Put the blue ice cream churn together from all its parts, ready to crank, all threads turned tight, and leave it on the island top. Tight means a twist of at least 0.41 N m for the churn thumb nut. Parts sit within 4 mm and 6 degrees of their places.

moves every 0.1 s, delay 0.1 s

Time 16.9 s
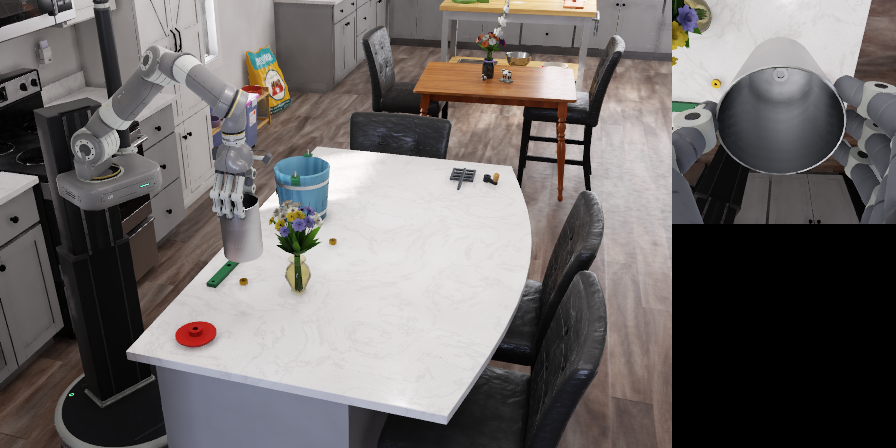C528 R434708688501600500472500404101t500435676i530549678m500560678r470554678e372636765

R490457532500489501500e481478522
R493463539501488501500
R495469544501488501500
R498477548501488501500
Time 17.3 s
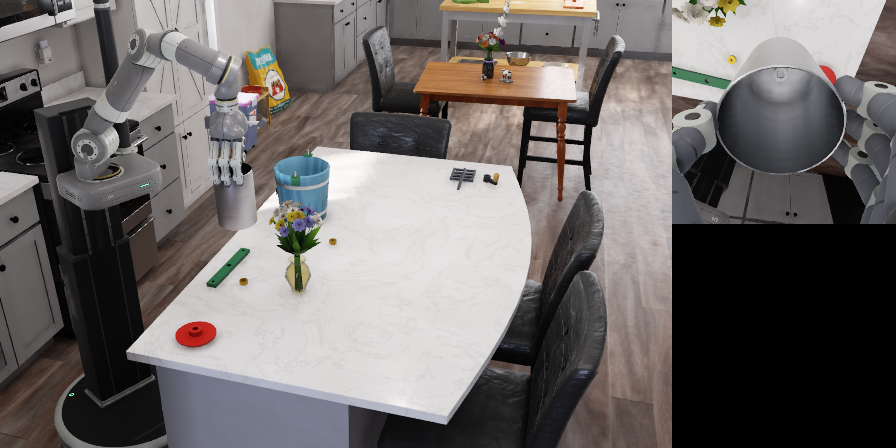C528 R430692704501600500490500401101t500435676i530549678m500560678r470554678e361626776

R500484551501489501500
R503491553500490501500
R504495554500490501500
R505498554501490501500
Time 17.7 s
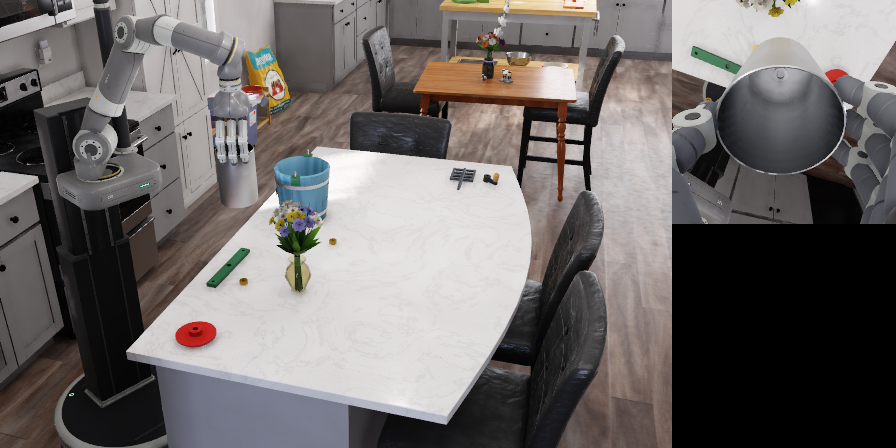C528 R431688727501600499506499400101t500435676i530549678m500560678r470554678e350619785

R505499553501490500500
R505499552501490500500
R504498553501491500500
R504498553500491500500
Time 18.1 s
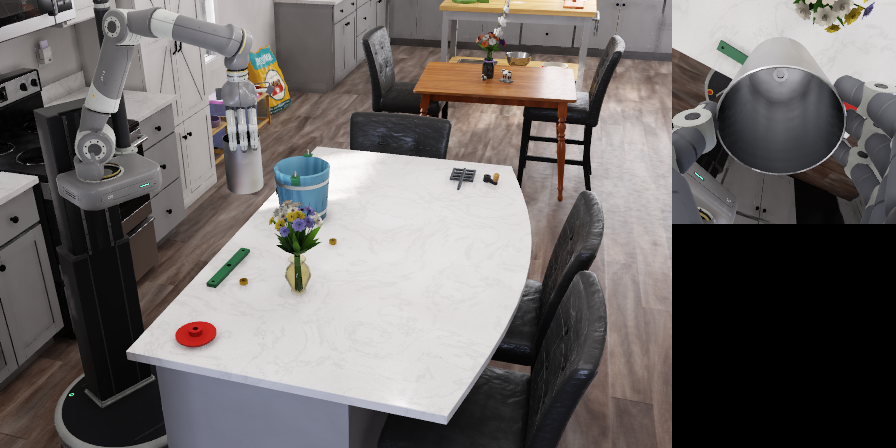C528 R433688750501600500520500402101t500435676i530549678m500560678r470554678e342615790

R505498553500490501500
R505499553501490501500
R505499552501491500500
R505499553501491500500e496499512
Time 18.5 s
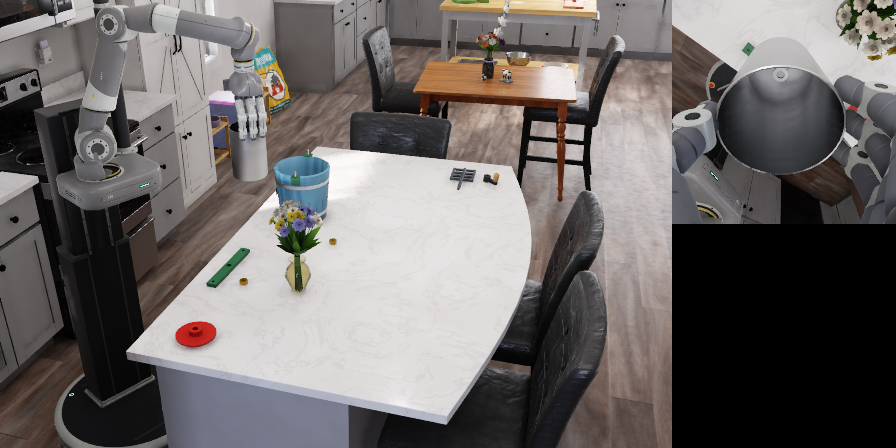C528 R434688773500600500534500406101t500435676i530549678m500560678r470554678e337614794

R505498553501490500500
R505498553500490500500
R505499552500491500500
R504499552501491500500
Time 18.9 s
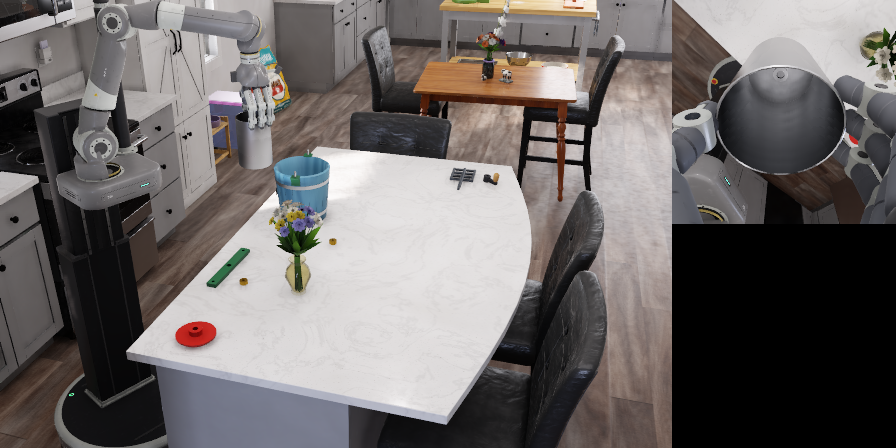C528 R436688797500600500548500412101t500435676i530549678m500560678r470554678e337614799

R504499552501490500500
R505498552501490500500
R506499552500491500500
R508502552500490500500
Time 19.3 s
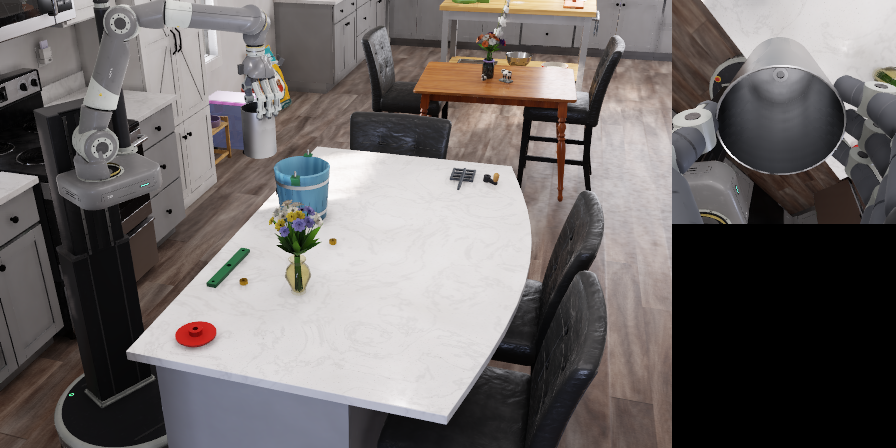C528 R438688820500600500560500420101t500435676i530549678m500560678r470554678e340617805

R510504551501490500500
R513507549501490500500e518514523
R517511547501489500500
R521516544501489499500
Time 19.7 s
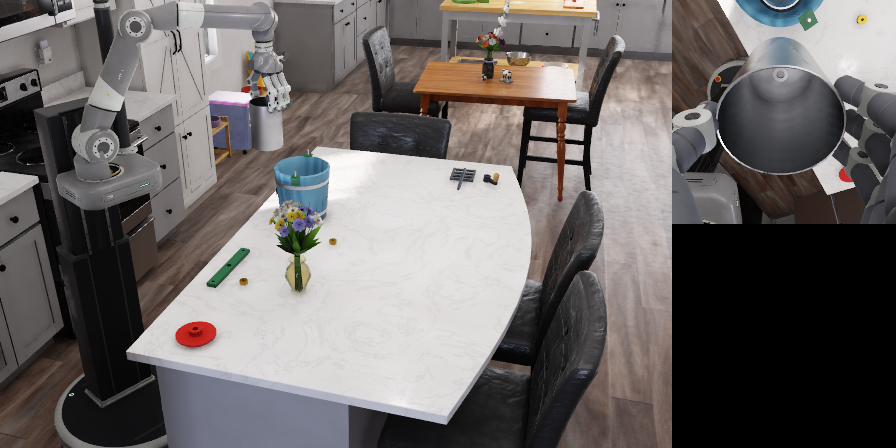C528 R444691842500600500572500431101t500435676i530549678m500560678r470554678e349623815

R525520539500490499500
R529524533500490500500
R532528530501490500500
R534530527501491499500
